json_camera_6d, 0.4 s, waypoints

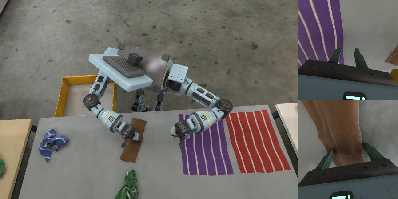R -118 285 1192, 5 44 89, -97 -20 15, 94. L 194 247 1088, 6 44 90, -96 -21 16, 40. Base. Camera 2000, -5 -45 -89
{"right": {"position": [-0.118, 0.285, 1.192], "rotation": [-0.246, 0.874, -0.420, -0.968, -0.199, 0.152], "gripper": 0.094}, "left": {"position": [0.194, 0.247, 1.088], "rotation": [-0.259, 0.875, -0.409, -0.964, -0.210, 0.162], "gripper": 0.040}, "base": [0.000, 0.000, 0.000]}

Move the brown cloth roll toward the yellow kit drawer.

{"right": {"position": [-0.121, 0.285, 1.192], "rotation": [-0.246, 0.874, -0.420, -0.968, -0.199, 0.152], "gripper": 0.082}, "left": {"position": [0.194, 0.247, 1.088], "rotation": [-0.259, 0.875, -0.409, -0.964, -0.210, 0.162], "gripper": 0.040}, "base": [0.000, 0.000, 0.000]}
